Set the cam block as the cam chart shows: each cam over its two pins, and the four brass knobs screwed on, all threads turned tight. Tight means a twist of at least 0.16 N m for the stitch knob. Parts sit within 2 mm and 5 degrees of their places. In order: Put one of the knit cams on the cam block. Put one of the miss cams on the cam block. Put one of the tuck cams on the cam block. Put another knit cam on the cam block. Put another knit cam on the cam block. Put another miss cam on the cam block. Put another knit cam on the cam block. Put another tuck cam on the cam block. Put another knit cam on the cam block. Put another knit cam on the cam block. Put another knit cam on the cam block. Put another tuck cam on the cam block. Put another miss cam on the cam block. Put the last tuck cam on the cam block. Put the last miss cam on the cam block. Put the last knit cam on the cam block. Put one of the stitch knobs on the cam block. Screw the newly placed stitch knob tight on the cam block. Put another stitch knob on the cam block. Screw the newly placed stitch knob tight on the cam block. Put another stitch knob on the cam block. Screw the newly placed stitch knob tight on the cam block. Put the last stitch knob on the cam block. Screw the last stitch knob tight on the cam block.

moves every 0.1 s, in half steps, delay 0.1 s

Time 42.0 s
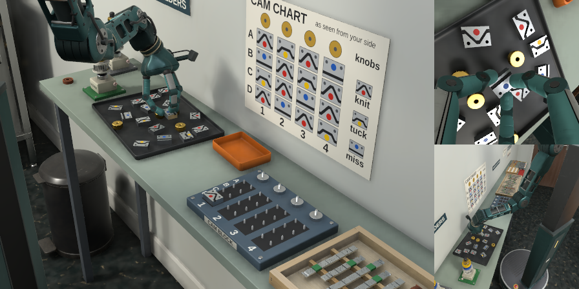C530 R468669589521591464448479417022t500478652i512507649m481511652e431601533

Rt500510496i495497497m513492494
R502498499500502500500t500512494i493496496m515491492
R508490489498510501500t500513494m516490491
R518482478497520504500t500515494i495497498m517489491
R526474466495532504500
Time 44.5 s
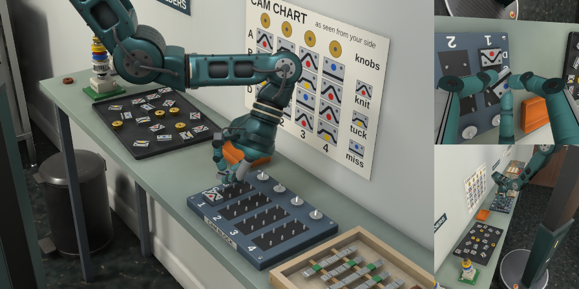C530 R505662497458585531511471595020t500478652i509505648m481511652e466597497

R499522447488550499500
R498518459489540501500
R499514470491530500500
R499510483496516500500
hold
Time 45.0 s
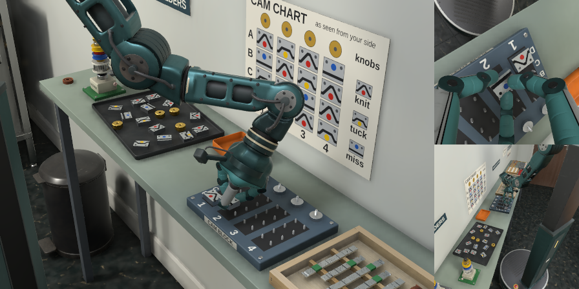C530 R505667486472589537546478586020t500478652i509505648m481511652e466596491

hold
hold
R500504500502500499500
R500512500
R500514500502498499500
R500514500
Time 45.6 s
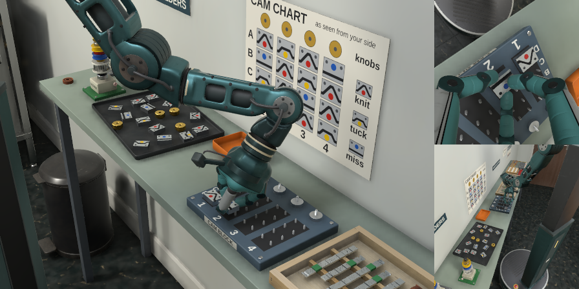C530 R505669486472588538546477586020t500478652i509505648m481511652e467595491

R500512500
R500510500
hold
hold
Rm509493495
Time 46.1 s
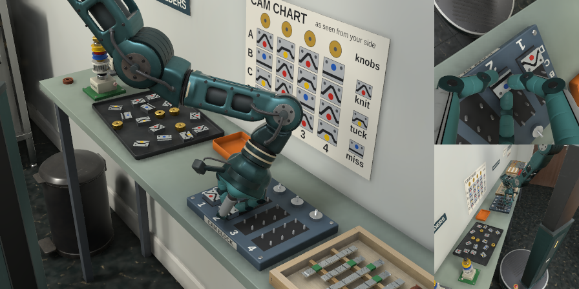C530 R505671486472588538546477586019t500478652i509505648m481511652e468595491

Rm509493495
Rt500506497m507495497
Rt500502499m502498499
R501498502t500499500m499500500
Rt500499500i501501500
Rt500498500i502501500m499501500
Rt500498500i503502500m498501500
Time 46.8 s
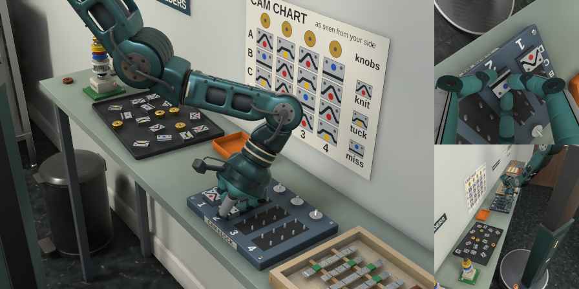C530 R505671486472588538546477586023t500476652i510506648m479512652e468595491

Rt500495500i508505502m495503500
Rt500491500i513507503m493504500
Rt500490500i513507504
R500496500t500492500i510506503m494504501
R500490500t500494500m494504501
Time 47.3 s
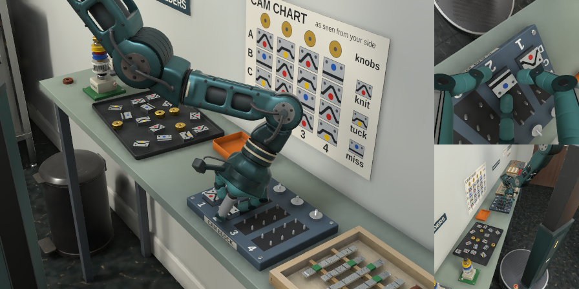C530 R505670486473588538546477586044t500466652i524514651m475514652e467595491

R500480500t500499500i503502501
R499474503500498500500t500503500
R500474513501486497500t500504500m501500500
R501478526502470495500
R499480540500458496500m502499500
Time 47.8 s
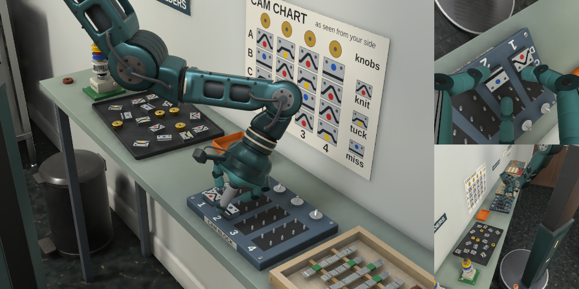C530 R505664489470589534532476591047t500468652i527515652m472516652e464597494

R496482553498452496500
R489486565498448496500
R482490573496448497500
R474492581496448497500
R469492588496448497500
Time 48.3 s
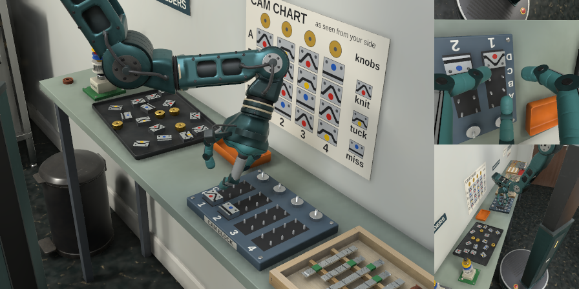C530 R501661508460591514485479597047t500468652i527515652m472516652e457601504

R462494596498448496500
R457496600500448496500
R452496603501450493500
R448498605502452490500
R444498605504452489500
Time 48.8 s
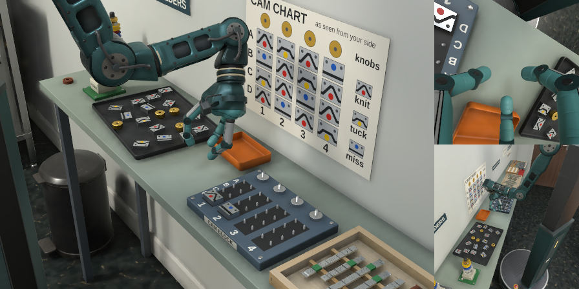C530 R488660535465593494441483579047t500468652i527515652m472516652e445604514

R444500605507452488500
R441502604511456486500
R438504603513458485500
R438504598515460484500
R437506596519464484500
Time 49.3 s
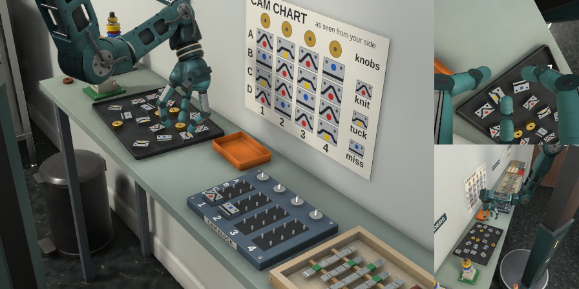C530 R474660559480598491414487550047t500468652i527515652m472516652e435605518

R439508591523468487500
R440510584523470489500
R446514577523474491500
R449516569523478493500
R453520560524484495500
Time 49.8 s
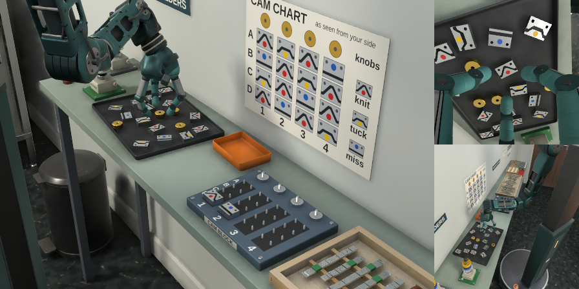C530 R458664583492599508403490521047t500468652i527515652m472516652e428606518

R458522551521488497500
R464524541518490500500
R470522534516492501500
R478522524514494502500
R484516517512496503500
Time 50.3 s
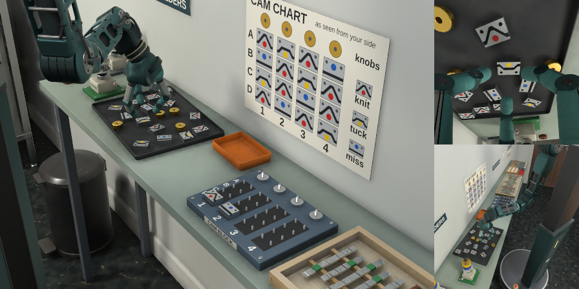C530 R449670593491597522401488512047t500468652i527515652m472516652e426606518

R491508509
hold
R500500500
hold
R502502499
R502514499
R502526499
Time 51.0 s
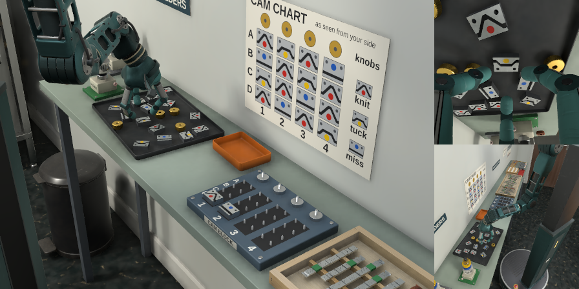C530 R449671594490597524402487511047t500468652i527515652m472516652e426606517

R500526500
R500518500
R500510500
hold
hold
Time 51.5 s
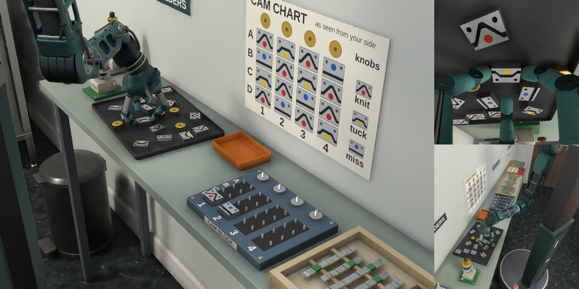C530 R449676594490597524402487512047t500468652i527515652m472516652e426606518

Rt500502500i498499500m502499500
R500502500t500504500i496498500m504498500
Rm504498500
R500502500t500504500m504498500
Rt500502500i496498499m503498499
Rt500508497i489494495m510494495
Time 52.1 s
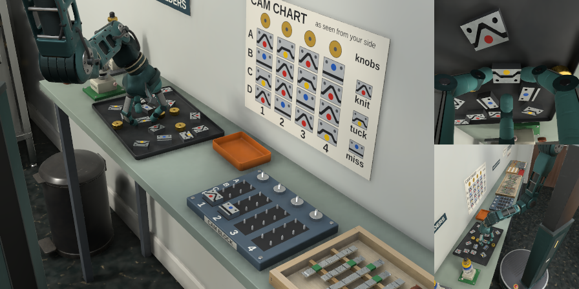C530 R449676594490597524402487512040t500471652i525514653m477513652e426606518

R500494500t500513495i482490492m516491492
R500482500
R500468500t500514495i482490492m509495496
R500462500t500509497i489494496m498501502
R500474500t500507498i492495497m493504504
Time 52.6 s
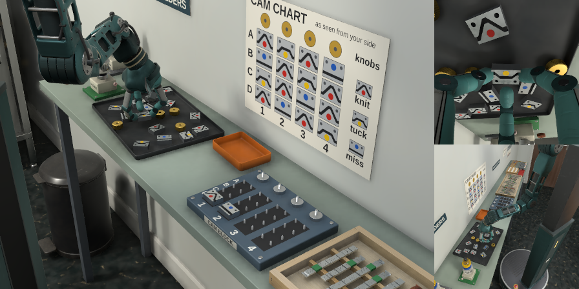C530 R449670594490597524402487512027t500472652i523513652m491505646e426606517

Rt500508498i491495497m494504504
hold
R500500500t500509497i490494496m501500500
R500498500i490494496m500500499
R505492493499504498500t500507497i491495497m499500500
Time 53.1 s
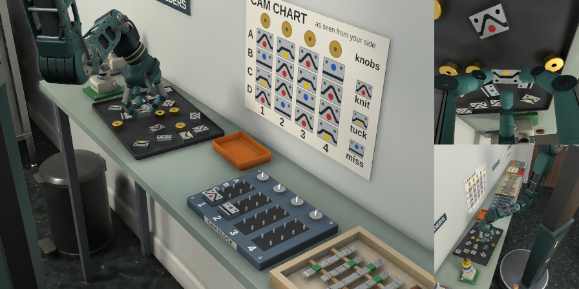C530 R449669594490597524402487512030t500472652i523513652m487508649e426606517

R513486485499506498500i492495497m498501501
R519480475498510501500t500506498i492495497m498501501
R525476468498512501500t500507497i491494496m499500500
R532474460498516501500t500508497i490494496m501499499
R539474452498518501500
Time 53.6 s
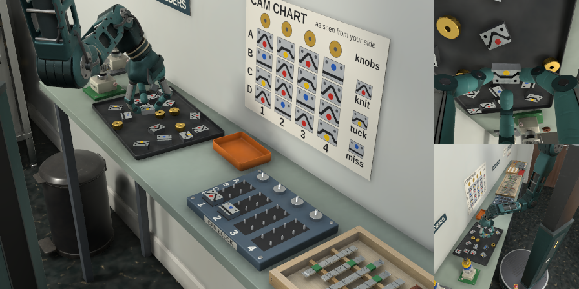C530 R456663585493597524404487523031t500472652i523513652m486508649e426607513

R544476444498522501500t500510497i488493495m503498499
R547480436496526502500i488492495
R550484428496530500500
R554488423496532500500t500509497i488493495
R558490417496536500500t500508497i490493496m499501500
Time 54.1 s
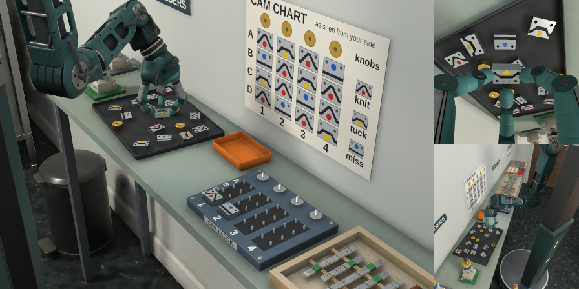C530 R469659567498597523413487548029t500472652i523513652m488507648e425608505

R558492412496538500500i491494496m497501501
R556494409497540499500t500507498i492495497
R557498406497540499500i492495497m497501501
R557500406496542497500i491494497m499501501
R555502407498544496500
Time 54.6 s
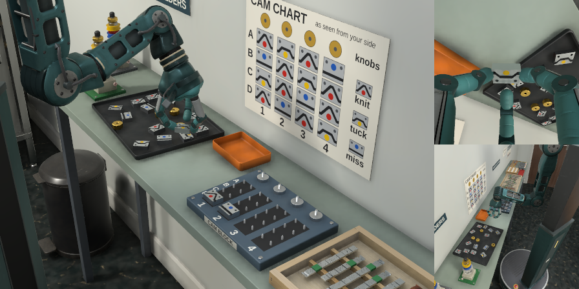C530 R485658542506598520437488577032t500472652i523514652m485509649e422608499

R552504409497542495500
R550508410497540495500
R547510413499538494500t500507498i492495497m499500500
R543514419499536494500t500506498i493495497
R537518425500534496500i494495497m498501500
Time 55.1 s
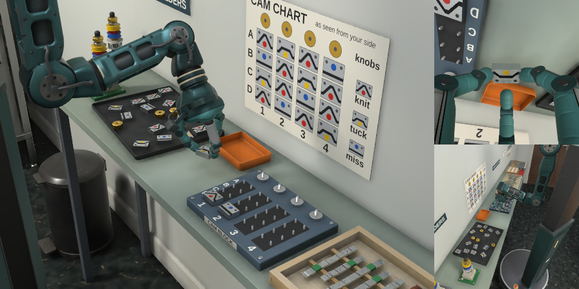C530 R497661518517597516468490594032t500472652i523514653m485509649e421608499

R535520430500530496500
R529522440500526496500
R524522449500522496500t500507498i492494497m501499500
R519520460501518497500t500508497i490493496m503498499
R510516471501514497500t500509497i490493496
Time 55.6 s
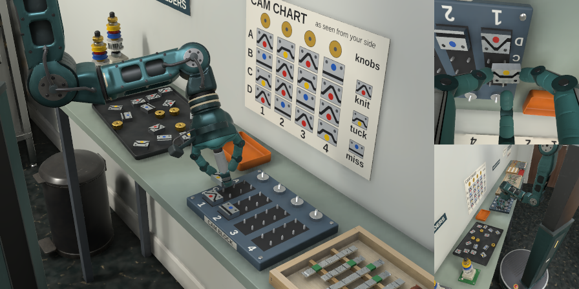C530 R504666505522597514486489598032t500472652i523514652m485509649e424608500

R506510484i490493496
R502504495500502500500t500508497i491494496
Rt500507497i492494496m499500500
Ri492494497m499501501
R498500501i492494497
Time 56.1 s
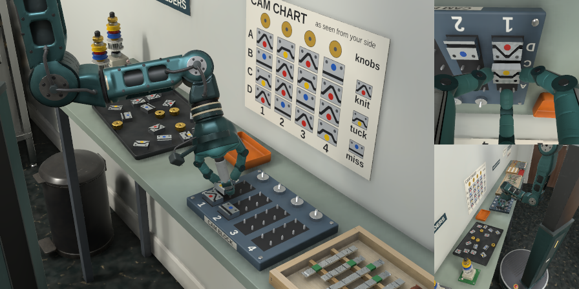C530 R505667503523596514490489599032t500472652i524514652m486508649e425608500

R498506501t500508497i491493496m501500500
R498512501503500501500t500509497i489493496m502499499
R500514500i489493496
R500514500t500508497i490493495
R500512500i490493496
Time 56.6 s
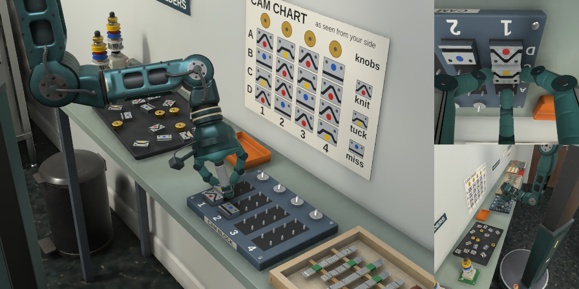C530 R504671503523596515490487599030t500472652i523513652m487508648e425608500

R500510500
Ri491494496m499500500
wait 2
Rt500506498i493495497
Rt500502499i498498499
R500498500t500499500i501500500
Rt500499500i501501500m499501500
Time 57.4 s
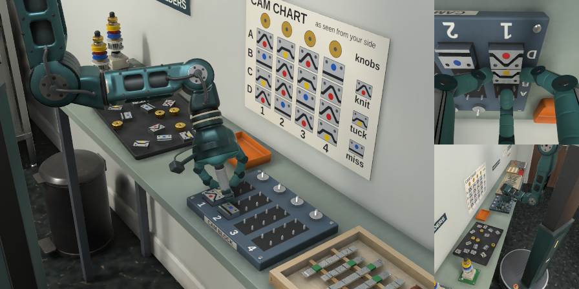C530 R504671503523596515490487599033t500470652i525514652m486508648e425608500

R500498500t500498500i501501500m498501500
R500496500t500498500i502501500m497502500
Rt500494500i505503500m492504501
Ri505503500m488507503
Rt500497500m488507503
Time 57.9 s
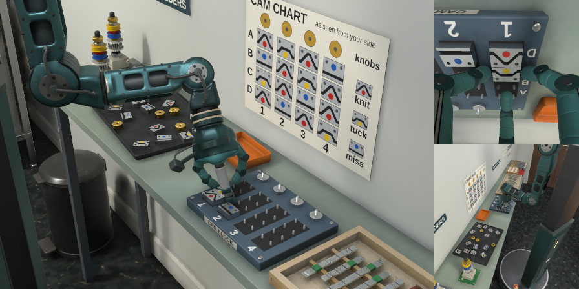C530 R504671503523596515490487599048t500464652i530517653m477513650e425608500

hold
Rt500502500i497499500m498501502
R500496500i497498499m501499500
R500490500i497498499
R500482500i499500500m500500501
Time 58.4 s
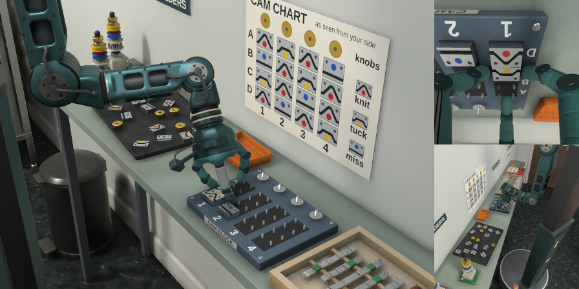C530 R504670503523596515490487599048t500466652i528516652m473516652e425608500

R499476503t500502500i498499500m502499500
R493474512501492502500i500500501m499500501
R488476526499484503500i498499499m503498499
R481480540497476504500i501500500m499501500
R477482553498470505500
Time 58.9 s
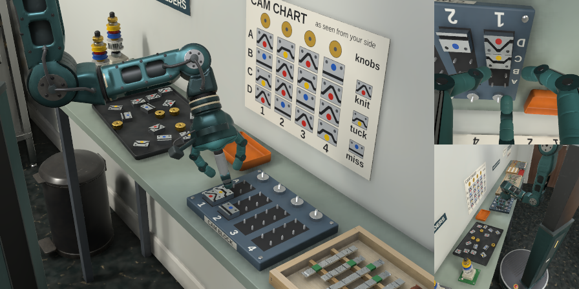C530 R501663510519597516477488597045t500468652i527515652m474515652e423608500

R468486564496462506500
R466488572496456506500
R462490578498452505500
R458492584497448504500
R453496587497444504500
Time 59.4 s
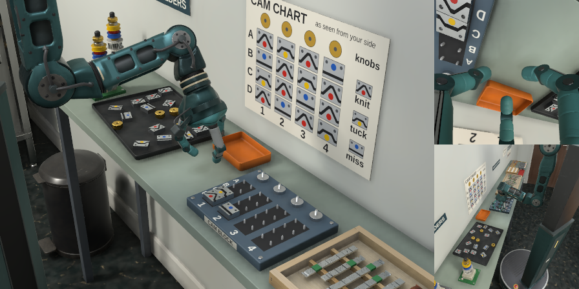C530 R492661528508598518443490581047t500468652i527516652m473516652e421608499

R452498590497440504500
R451500592499440503500
R447504594498440501500
R447506592500442500500
R447508589500444500500
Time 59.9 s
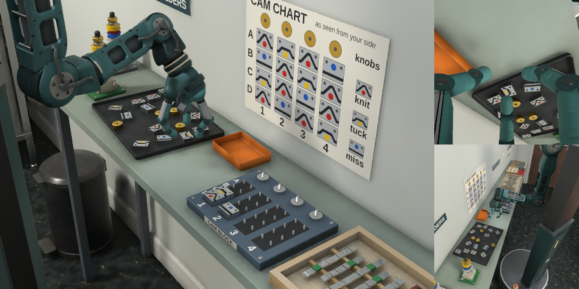C530 R478661552497599516409491540047t500468652i527516652m473516652e422608499

R448512585502448499500
R448516582502450499500
R450520572502456499500
R454522566503460501500
R459526557503468501500
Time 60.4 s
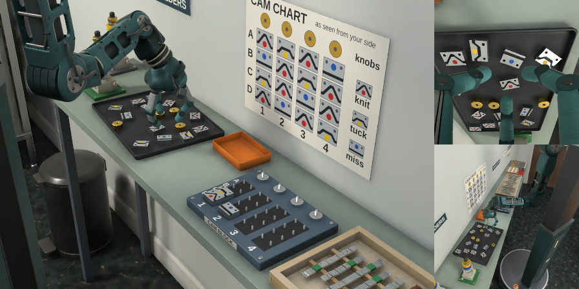C530 R463666575491599513401492493047t500468652i527516652m473516652e425608504

R463526549503474501500
R471524536503480501500
R479518526503484501500
R489510514
hold
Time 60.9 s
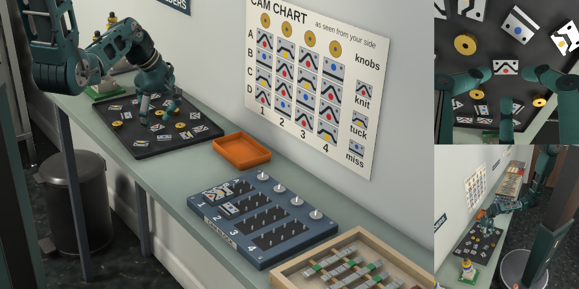C530 R457671582489599513403492479047t500468652i527516652m473516652e426608509

hold
hold
R502512499501500502500
R502524499501498502500
R500524500
R500518500
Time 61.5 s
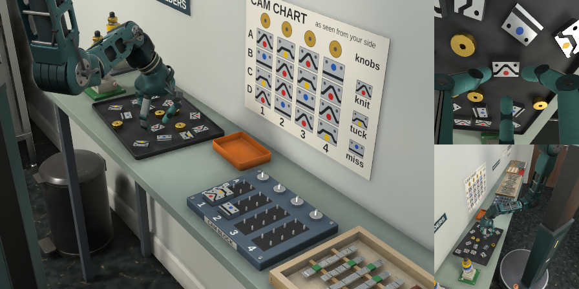C530 R458674582488598513403491479047t500468652i527516652m473516652e426608509

R500510500
hold
hold
R500500500t500502500i498499500m502499500
R500502500t500504500i496498500m504498500
Rt500504500
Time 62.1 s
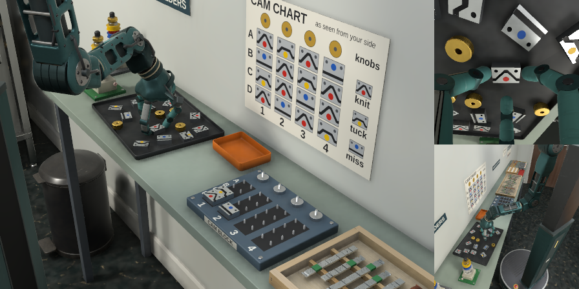C530 R458676582488598513403491479044t500470652i526515652m474515652e426608509

Rt500504500i497498500m503498500
R500500500t500504499i494497498m505497498
Rt500510496i487492494m512493494
R500492500t500514494i481489491m516491492
R500480500t500513495i484491493m511493495
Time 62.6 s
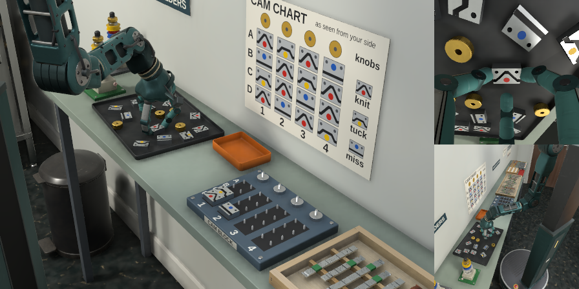C530 R458676582488598513403491479031t500473652i524514652m486508647e426608509

R500468500t500514495i482490492m507496497
R500464500i483490493m502499500
R500474500t500512496i484491494m500500501
Rt500511496i486492494m497502502
Rt500510497i488493495m496502502
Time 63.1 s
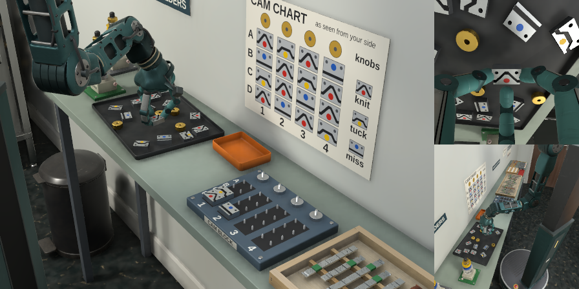C530 R458669582488598513403491479026t500473652i523513652m492505646e426608508

R500500500t500508497i490494496m495503503
R502498499501504502500t500507498i492495497m495503503
R514488493503524507500t500506498m495503502
R529480486506548513500i493496497
R544472477508570516500
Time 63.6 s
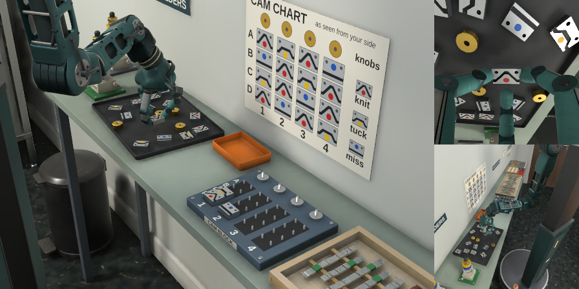C530 R460668581486598517401488490032t500472652i523514652m485509649e426608508

R554468470509586520500
R567470464511594519500t500508497i491494496m502499499
R574474456510598515500t500509497i489494496m503498499
R580480449509602514500
R584486444510602511500
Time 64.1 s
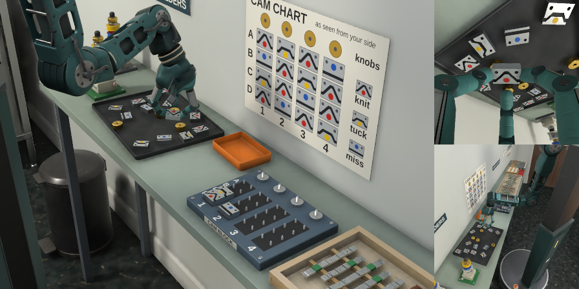C530 R476660572493593536428470563031t500472652i524514652m486508649e430607509

R587492436510602506500
R589494431509602505500
R592498427510602502500t500508497i491495496m499501500
R592502423510604502500t500507498i491495497m498501501
R587504418512604501500i492495497
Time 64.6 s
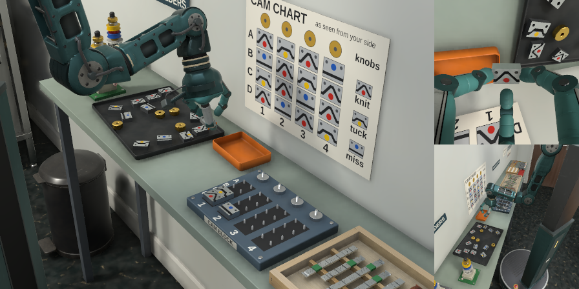C530 R501659554525589537510459591031t500472652i524514652m486508648e436606509

R585502417513602500500
R580504413513602500500
R575504411513602500500
R568504410514602502500i492495497m499501500
R561502411514604507500i493495497
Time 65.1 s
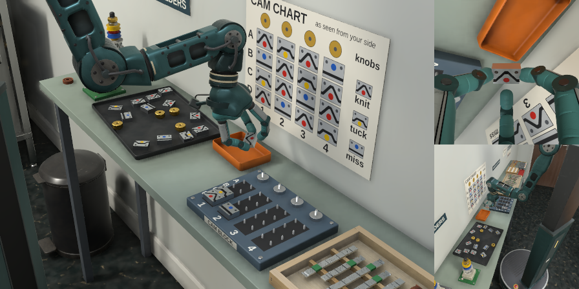C530 R523660530549586511578451539032t500472653i524514652m485509649e448604508

R550502410514602511500
R541500409514600515500
R528500411514600520500
R517502414514598524500i491495497m501500500
R503508419514596529500
